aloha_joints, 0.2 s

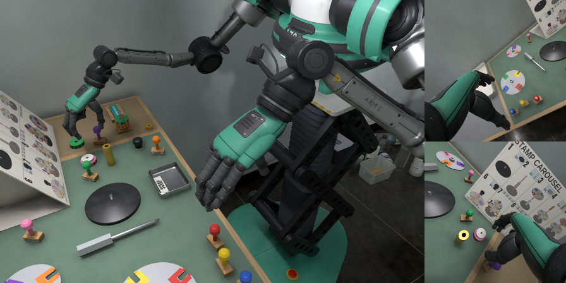R joints 37 20 -11 77 28 -70 -6, 625 -253 101, 1 1 -100, 98 21 1, 55, tips 15 11 124, 24 81 125, 6 82 125, -10 40 65, -21 39 59. L joints 23 56 -5 128 50 -92 33, 448 288 268, 0 0 -100, -100 0 0, 96, tips 15 12 123, 21 -106 124, 4 -106 125, -12 -107 122, -28 -104 102. Torso joints 317. Base. Camera 648 613 640, -35 -71 -60, -89 46 -2
[0.406, 0.983, -0.082, 2.227, 0.880, -1.613, 0.576, 1.00, 0.015, 0.012, 0.123, 0.021, -0.106, 0.124, 0.004, -0.106, 0.125, -0.012, -0.107, 0.122, -0.028, -0.104, 0.102, 0.640, 0.341, -0.190, 1.344, 0.486, -1.219, -0.109, 0.57, 0.015, 0.011, 0.124, 0.024, 0.081, 0.125, 0.006, 0.082, 0.125, -0.010, 0.040, 0.065, -0.021, 0.039, 0.059, 0.317, 0.000, 0.000, 0.000]

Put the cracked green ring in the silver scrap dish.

[0.406, 0.983, -0.083, 2.227, 0.879, -1.613, 0.576, 1.00, 0.015, 0.012, 0.123, 0.021, -0.106, 0.124, 0.004, -0.106, 0.125, -0.012, -0.107, 0.122, -0.028, -0.104, 0.102, 0.498, 0.422, -0.114, 1.539, 0.488, -1.288, -0.035, 0.58, 0.015, 0.012, 0.124, 0.024, 0.082, 0.125, 0.006, 0.082, 0.125, -0.010, 0.040, 0.066, -0.021, 0.039, 0.059, 0.317, 0.000, 0.000, 0.000]
